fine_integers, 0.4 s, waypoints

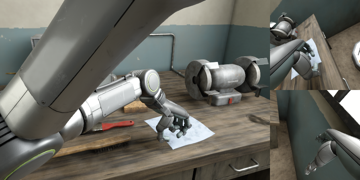R 568 -452 273, 0 0 -100, 100 0 0, 114, tips 18 -13 147, 25 124 148, 5 125 149, -15 125 145, -33 123 122. L 348 407 31, 0 1 -100, -82 57 1, 15, tips 20 -32 128, 20 -79 129, 7 -52 88, -12 -48 79, -26 -47 71. Camera -170 280 435, 81 43 -40, 47 -88 1
56783,-45200,27294,-22207,-22200,26,11420,1774,-1264,14699,2510,12407,14843,469,12464,14914,-1493,12507,14473,-3344,12294,12240,34763,40734,3060,14500,-27863,-93,1515,2030,-3246,12782,2039,-7917,12943,749,-5165,8845,-1156,-4787,7880,-2555,-4659,7128

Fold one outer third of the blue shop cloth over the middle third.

56781,-45189,27290,-22217,-22212,16,11420,1774,-1264,14699,2510,12407,14843,469,12464,14914,-1494,12507,14473,-3344,12294,12240,35123,40607,-298,14636,-27832,32,1496,2037,-3238,12811,2023,-7876,13017,695,-5171,8852,-1168,-4784,7852,-2538,-4665,7129
